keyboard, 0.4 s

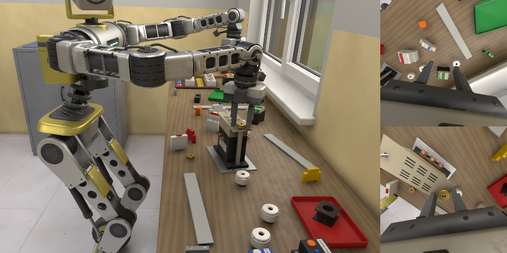R 164 345 848, 0 100 0, 88 0 -47, 36. L 191 271 1338, 0 100 0, 71 0 70, 48. Base. Camera 502, 1 39 92, 100 -3 0

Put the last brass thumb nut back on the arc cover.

R> e1
